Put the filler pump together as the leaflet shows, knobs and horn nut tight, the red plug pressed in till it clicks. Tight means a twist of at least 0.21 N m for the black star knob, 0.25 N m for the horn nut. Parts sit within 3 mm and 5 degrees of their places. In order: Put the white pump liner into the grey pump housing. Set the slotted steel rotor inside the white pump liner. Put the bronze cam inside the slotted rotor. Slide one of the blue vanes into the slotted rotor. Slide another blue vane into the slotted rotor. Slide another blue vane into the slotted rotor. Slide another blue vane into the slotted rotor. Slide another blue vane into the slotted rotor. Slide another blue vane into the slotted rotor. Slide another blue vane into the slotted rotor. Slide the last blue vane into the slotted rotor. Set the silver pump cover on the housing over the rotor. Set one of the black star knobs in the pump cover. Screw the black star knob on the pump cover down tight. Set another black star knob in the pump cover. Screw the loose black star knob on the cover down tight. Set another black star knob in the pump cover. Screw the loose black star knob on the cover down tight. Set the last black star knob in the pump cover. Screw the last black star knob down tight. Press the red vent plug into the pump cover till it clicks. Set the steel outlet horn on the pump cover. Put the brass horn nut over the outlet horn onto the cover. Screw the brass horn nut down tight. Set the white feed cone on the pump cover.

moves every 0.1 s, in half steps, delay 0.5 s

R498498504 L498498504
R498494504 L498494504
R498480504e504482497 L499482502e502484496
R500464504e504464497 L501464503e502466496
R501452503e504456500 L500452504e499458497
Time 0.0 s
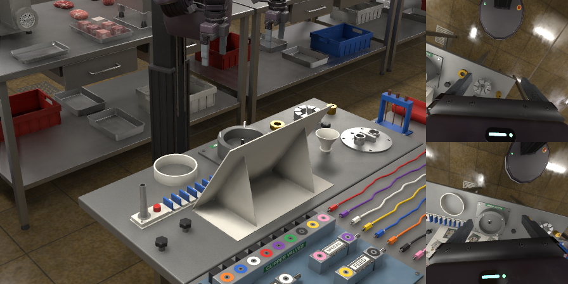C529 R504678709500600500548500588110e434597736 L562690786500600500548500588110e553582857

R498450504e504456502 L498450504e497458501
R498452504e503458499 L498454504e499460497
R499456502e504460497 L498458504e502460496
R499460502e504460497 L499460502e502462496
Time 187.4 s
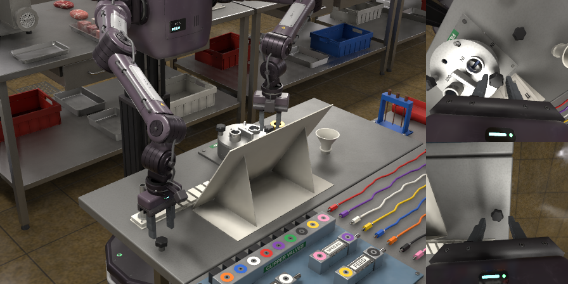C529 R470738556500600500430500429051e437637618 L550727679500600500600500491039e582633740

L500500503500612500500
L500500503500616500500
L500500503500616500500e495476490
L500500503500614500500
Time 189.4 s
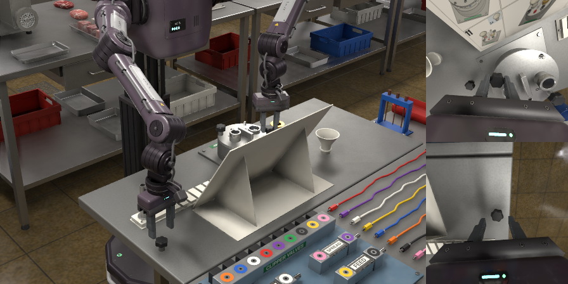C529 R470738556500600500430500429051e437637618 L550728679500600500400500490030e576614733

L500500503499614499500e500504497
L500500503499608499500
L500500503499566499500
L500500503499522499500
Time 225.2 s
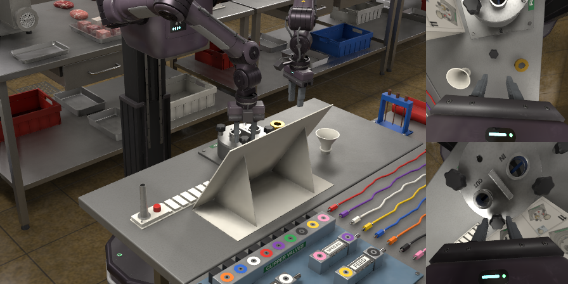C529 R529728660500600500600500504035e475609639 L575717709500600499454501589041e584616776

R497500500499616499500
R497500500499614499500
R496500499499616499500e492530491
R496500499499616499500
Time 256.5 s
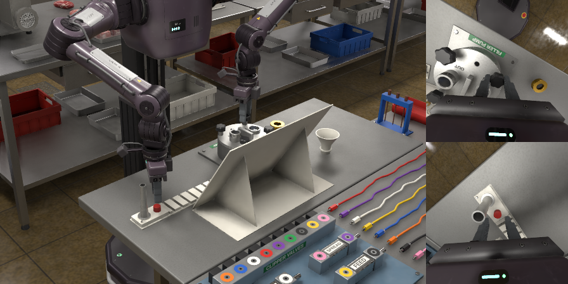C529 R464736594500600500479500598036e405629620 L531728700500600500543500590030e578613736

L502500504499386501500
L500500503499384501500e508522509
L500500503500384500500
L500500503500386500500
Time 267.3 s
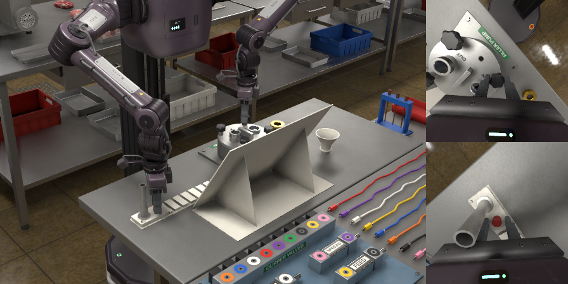C529 R464746594500600500479500598036e409633619 L531728700500600500532500595032e578614736

hold
R500498503
hold
hold
hold
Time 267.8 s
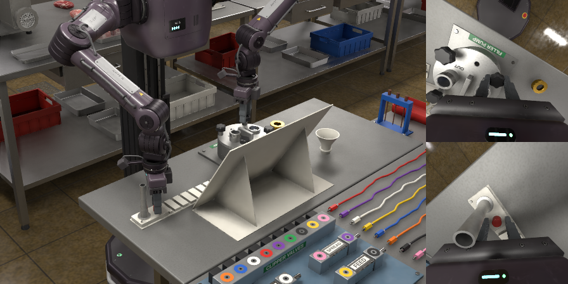C529 R464746594500600500479500598036e409633619 L531728700500600500542500591030e578613736

hold
hold
L499482504
L501466501500498500500
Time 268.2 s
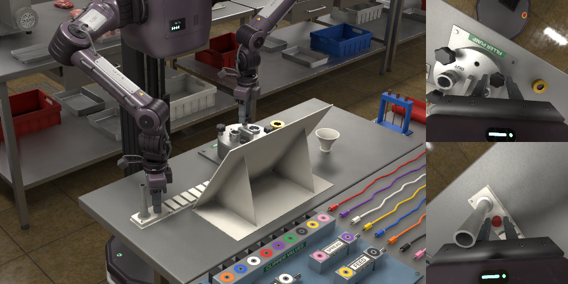C529 R464746594500600500479500598022e409633619 L531728700500600500543500590041e578613736

L508464491500486500500
L520470480500472500500
L541478456500446500500
L557488438500424500500
L564498431500416500500
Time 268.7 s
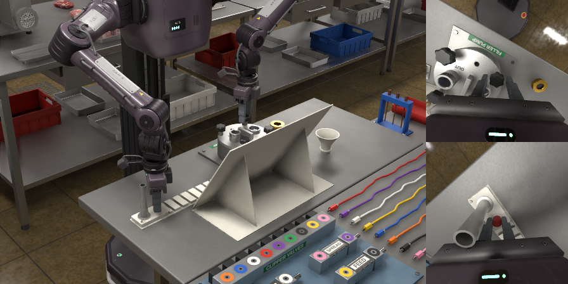C529 R464746594500600500479500598021e409633619 L531727700500600500544500590041e578612736

L563506435499420499500
L543514455499442499500
L523520477499468499500
L508526494499486499500
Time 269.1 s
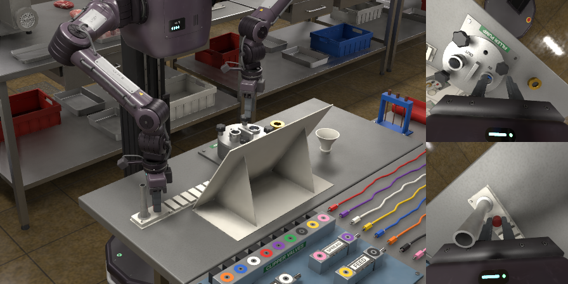C529 R464746594500600500479500598021e409633619 L536720694500600500521500598041e578610739

L501528501
L500524503
L500516503499502501460
L500508503
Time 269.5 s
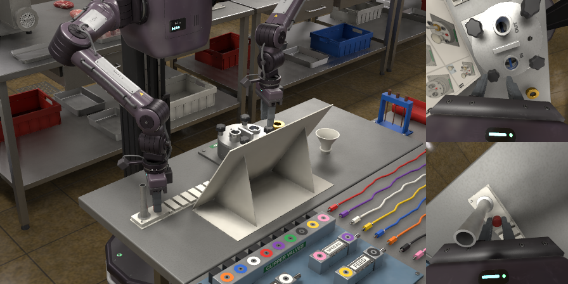C529 R464746594500600500479500598021e409633619 L549721680500600500465500594041e578614737

hold
hold
hold
hold
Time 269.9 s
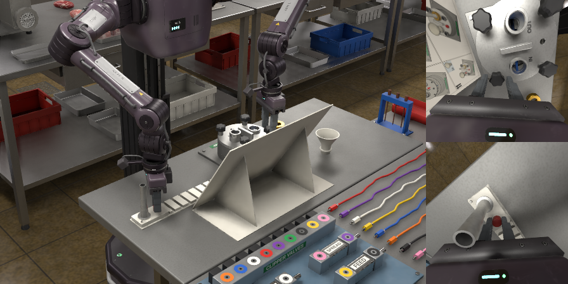C529 R464746594500600500479500598021e409633619 L550727679501600500459500591041e578618735

L500498503500504500500
L500498503500522500500
L500498503500544500500
L499498501500554500500
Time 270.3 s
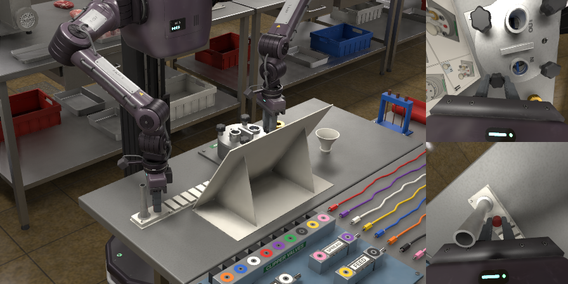C529 R464746594500600500479500598021e409633619 L550729679500600500459500591031e578619735

L497498503499556499500e489482488
L500498503499556499500
L500498503500552500500
L500498503500534500500
hold
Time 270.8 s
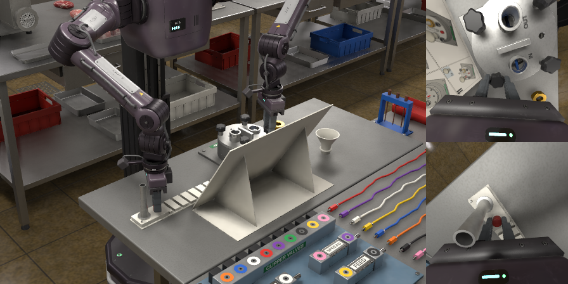C529 R464746594500600500479500598021e409633619 L550729679500600500473500596031e578618735

hold
L500498503500502500511
hold
hold
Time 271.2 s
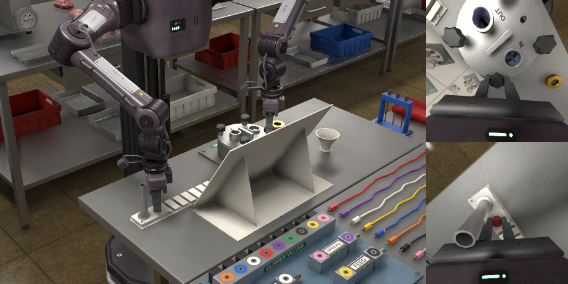C529 R464746594500600500479500598021e409633619 L550729679500600500512500599031e576614733

hold
hold
hold
R500470503 L500472503
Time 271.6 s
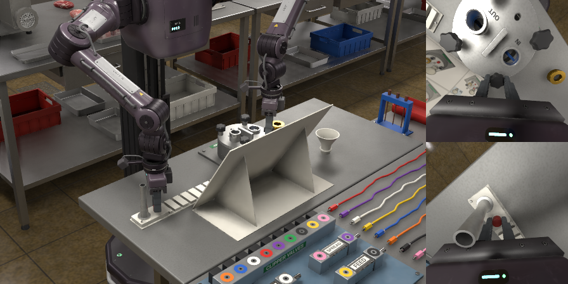C529 R464746594500600500479500598021e409633619 L550729679500600500517500599030e576614733

R500440506 L502448504
R507406517500498500500 L507446517500494500500
R516386533500494500500 L519456533500484500500
R533386562499490501500e500462503 L540474554499470501500
R551404590500488503500 L560492580500456500500
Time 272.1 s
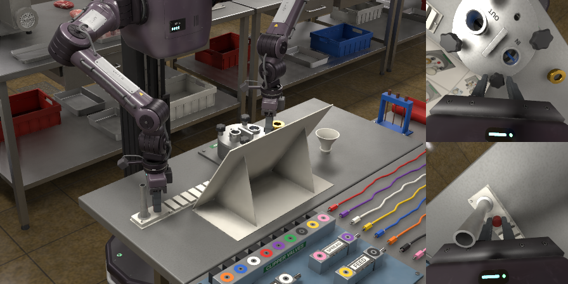C529 R464746594500600500479500598021e409633619 L550728679500600500518500598042e576614733

R565442611501484501500 L575502599500446500500e532526614
R571478622501482501500e564486485 L580502606499440501500e530554638
R571494627501480501500e585486482 L574500600500444500500e515550628
R573498629500480500500e603478487 L565498587501452499500e499528601
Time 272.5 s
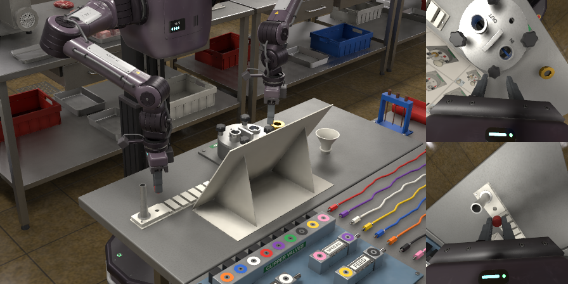C529 R466728597501600500477501597021e402627621 L552718682501600500512500599042e578608740

R570502626501480499500e616474496 L543500560501466499500e494516564
R568500625501480499500e624482505 L525498535500480500500e495508536
R568500622501482499500e628496515 L509498516500490500500
R568500622503482500500e631504528
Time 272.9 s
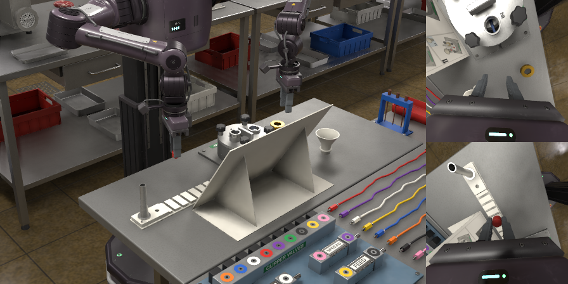C529 R479714620500600499466501594021e409622620 L567717701500600499472501596042e585614766

R570500626503480500500e633488546
R568502625500480500500e633480564
R562510611499482499500e615498567
R551522596501486499500e590520558
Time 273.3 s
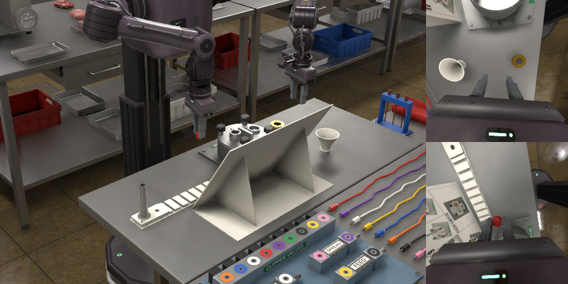C529 R497714651500600499450501587021e442617620 L579717716500600499447501584042e583618784

R535540566501490499500
R519554536501494499500
R506546514
R500530503
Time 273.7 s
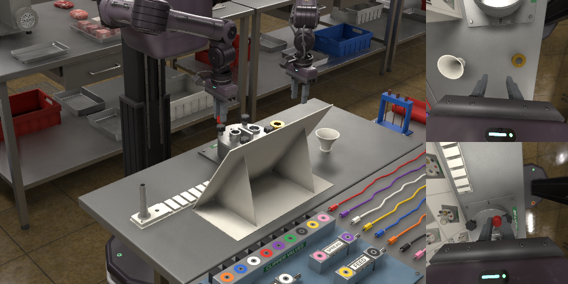C529 R511715675499600499440500580021e464614629 L579717716500600499446500584042e583619784

R496514502
L497498503
hold
hold
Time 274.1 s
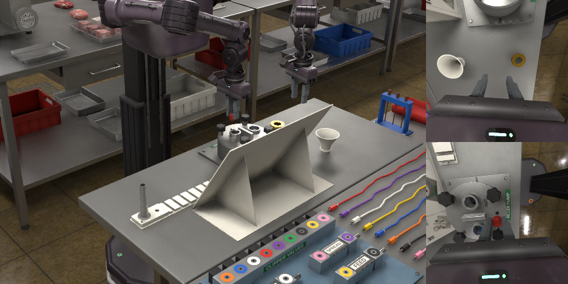C529 R521723691499600500433500574021e480621639 L579717716500600499446501584042e584618784

hold
R497498497
R496498496 L496498499
R496498496 L496498496
